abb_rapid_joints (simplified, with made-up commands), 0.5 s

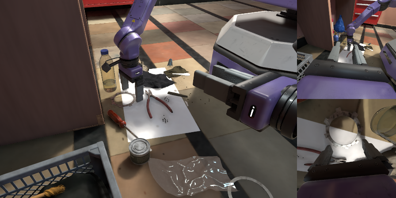R joints 85 12 44 57 99 57 8, 574 -151 17, 0 0 -100, 26 -97 0, 94. L joints 115 52 19 90 65 -77 55, 528 221 277, 23 -97 -10, -97 -22 -10, 40. Torso joints 71. Camera 739 460 454, -29 -75 -60, -93 37 -1
T_ROB_R: MoveAbsJ [84.5,12.5,44.5,57.5,99.3,57.0,7.5], v10, fine, tool0;
T_ROB_R: g_MoveTo 93.6;
T_ROB_L: MoveAbsJ [115.1,51.8,19.3,90.2,65.4,-76.7,54.7], v10, fine, tool0;
T_ROB_L: g_MoveTo 39.8;
Set_torso [70.9];

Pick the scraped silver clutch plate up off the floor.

T_ROB_R: MoveAbsJ [83.5,12.0,44.6,56.2,99.4,56.8,7.0], v20, fine, tool0;
T_ROB_R: g_MoveTo 89.6;
